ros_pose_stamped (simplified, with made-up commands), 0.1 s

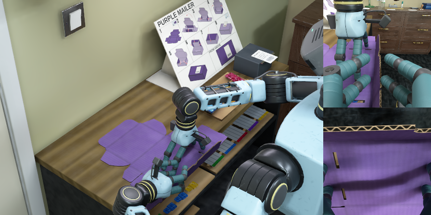R 455 20 808, 0 0 -100, -7 100 0, 112, tips 19 -77 125, 19 76 125, -19 76 125, -19 -76 124. L 383 133 878, 9 -97 -24, -100 -9 1, 20, tips 19 18 131, 19 -18 131, -19 -18 131, -19 13 129. Base. Camera -275 907 1879, 54 -58 -61, -73 -69 1
right_pose: {position: {x: 0.4555, y: 0.0202, z: 0.8079}, orientation: {x: -0.034, y: 0.999, z: 0.000, w: 0.000}}
right_gripper: {position: 0.1117}
right_thumb: {thumb_x: 0.0188, thumb_y: -0.0766, thumb_z: 0.1247}
right_index: {index_x: 0.0186, index_y: 0.0764, index_z: 0.1245}
right_middle: {middle_x: -0.0186, middle_y: 0.0765, middle_z: 0.1246}
right_ring: {ring_x: -0.0186, ring_y: -0.0764, ring_z: 0.1245}
left_pose: {position: {x: 0.3829, y: 0.1334, z: 0.8776}, orientation: {x: 0.586, y: -0.527, z: 0.452, w: 0.418}}
left_gripper: {position: 0.0197}
left_thumb: {thumb_x: 0.0186, thumb_y: 0.0180, thumb_z: 0.1310}
left_index: {index_x: 0.0186, index_y: -0.0178, index_z: 0.1311}
left_middle: {middle_x: -0.0186, middle_y: -0.0179, middle_z: 0.1311}
left_ring: {ring_x: -0.0186, ring_y: 0.0133, ring_z: 0.1293}
base: {forward: 0.0000, left: 0.0000, turn_left: 0.000}

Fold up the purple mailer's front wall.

right_pose: {position: {x: 0.4556, y: 0.0189, z: 0.7988}, orientation: {x: -0.035, y: 0.999, z: -0.001, w: -0.002}}
right_thumb: {thumb_x: 0.0179, thumb_y: -0.0766, thumb_z: 0.1247}
right_index: {index_x: 0.0186, index_y: 0.0753, index_z: 0.1255}
right_middle: {middle_x: -0.0186, middle_y: 0.0754, middle_z: 0.1256}
right_ring: {ring_x: -0.0186, ring_y: -0.0752, ring_z: 0.1255}
left_pose: {position: {x: 0.3808, y: 0.1331, z: 0.9000}, orientation: {x: 0.583, y: -0.532, z: 0.453, w: 0.415}}
left_gripper: {position: 0.0203}
left_thumb: {thumb_x: 0.0186, thumb_y: 0.0187, thumb_z: 0.1312}
left_index: {index_x: 0.0186, index_y: -0.0182, index_z: 0.1312}
left_middle: {middle_x: -0.0186, middle_y: -0.0182, middle_z: 0.1312}
left_ring: {ring_x: -0.0186, ring_y: 0.0143, ring_z: 0.1293}
